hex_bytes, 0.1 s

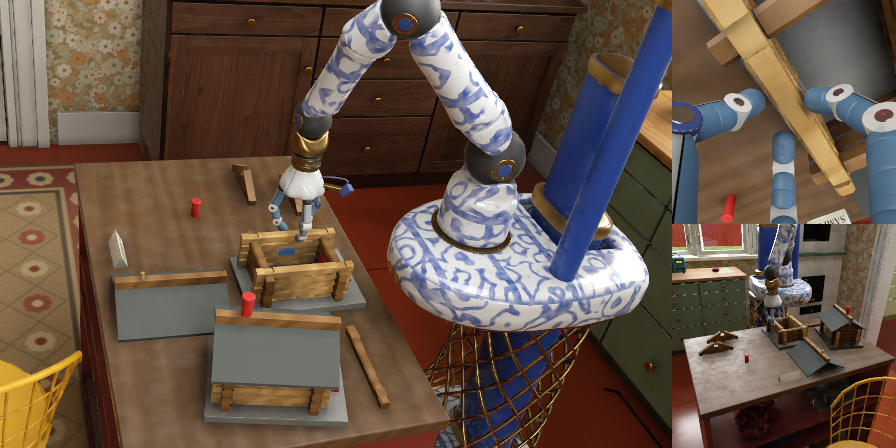R 81 978 1363, 1 100 -6, -65 -4 -76, 33, tips 0 -24 146, 22 12 147, -21 12 146. Base. Camera 1077, 10 57 82, 99 -17 0

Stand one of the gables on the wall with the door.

7B67AD7A37FD7FD83ABB6800800800800800800800800800800800800
